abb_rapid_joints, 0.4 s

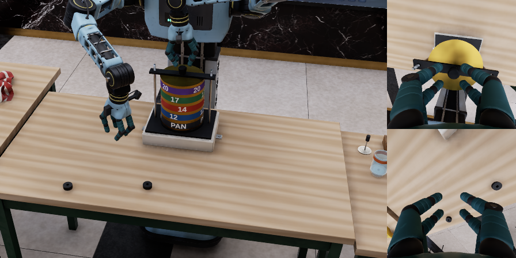R joints 95 21 -113 71 100 -81 -9, 537 -146 160, -8 -13 -99, 54 83 -16, 31, tips 18 -24 131, 19 24 130, -19 24 131, -19 -24 131. L joints 125 21 -101 121 -61 81 10, 305 28 317, 1 9 -100, 13 -99 -9, 31, tips 19 24 131, 19 -23 131, -19 -24 131, -19 24 131. Torso joints 723. Base. Camera 1833 307 1145, -80 -12 -58, -17 98 3
T_ROB_R: MoveAbsJ [95.5,21.1,-112.6,71.1,100.1,-81.3,-9.2], vmax, fine, tool0;
T_ROB_R: g_MoveTo 31.3;
T_ROB_R: Set_thumb [18.2,-23.9,130.7];
T_ROB_R: Set_index [18.6,23.6,130.5];
T_ROB_R: Set_middle [-18.6,23.5,131.0];
T_ROB_R: Set_ring [-18.6,-23.5,130.9];
T_ROB_L: MoveAbsJ [124.8,20.6,-101.5,120.9,-60.9,81.1,10.4], vmax, fine, tool0;
T_ROB_L: g_MoveTo 31.0;
T_ROB_L: Set_thumb [18.5,23.8,130.7];
T_ROB_L: Set_index [18.6,-23.4,131.4];
T_ROB_L: Set_middle [-18.6,-23.6,130.8];
T_ROB_L: Set_ring [-18.6,24.0,131.2];
Set_torso [722.6];
Set_base [0.0,0.0,0.0];

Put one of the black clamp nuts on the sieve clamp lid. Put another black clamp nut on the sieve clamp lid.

T_ROB_R: MoveAbsJ [95.6,21.1,-112.5,71.1,100.2,-81.3,-9.2], vmax, fine, tool0;
T_ROB_R: g_MoveTo 31.5;
T_ROB_R: Set_thumb [18.1,-24.2,131.0];
T_ROB_R: Set_index [18.6,24.0,130.6];
T_ROB_R: Set_middle [-18.6,24.7,130.6];
T_ROB_R: Set_ring [-18.6,-24.1,131.0];
T_ROB_L: MoveAbsJ [120.5,20.1,-108.8,105.8,-63.9,80.4,13.6], vmax, fine, tool0;
T_ROB_L: g_MoveTo 30.9;
T_ROB_L: Set_thumb [18.5,23.7,130.7];
T_ROB_L: Set_index [18.6,-23.3,131.5];
T_ROB_L: Set_middle [-18.6,-23.4,130.9];
T_ROB_L: Set_ring [-18.6,24.5,131.2];
Set_base [0.0,0.2,0.0];
